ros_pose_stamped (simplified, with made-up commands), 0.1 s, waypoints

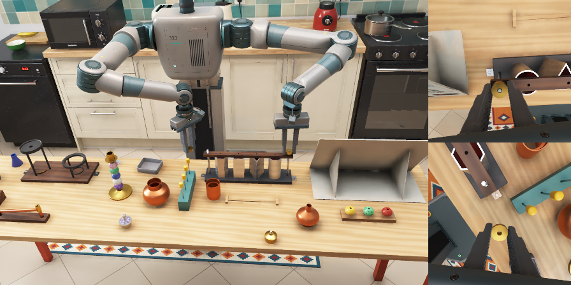R 429 27 137, 0 0 -100, 77 -63 0, 28. L 452 444 150, 0 0 -100, 9 -100 0, 28. Base. Camera 1675 326 1049, -81 -12 -57, -11 99 -6
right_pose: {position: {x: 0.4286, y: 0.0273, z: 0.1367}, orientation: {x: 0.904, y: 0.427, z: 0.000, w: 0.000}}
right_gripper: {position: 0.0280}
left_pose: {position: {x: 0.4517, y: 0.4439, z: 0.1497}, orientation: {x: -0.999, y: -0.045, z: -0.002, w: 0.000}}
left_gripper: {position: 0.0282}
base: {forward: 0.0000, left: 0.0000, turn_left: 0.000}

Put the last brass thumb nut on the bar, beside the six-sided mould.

right_pose: {position: {x: 0.4436, y: 0.0807, z: 0.1990}, orientation: {x: 0.901, y: 0.433, z: 0.004, w: -0.001}}
right_gripper: {position: 0.0004}
left_pose: {position: {x: 0.4517, y: 0.4437, z: 0.1477}, orientation: {x: -0.999, y: -0.045, z: -0.001, w: 0.000}}
left_gripper: {position: 0.0183}
base: {forward: 0.0000, left: 0.0008, turn_left: 0.000}
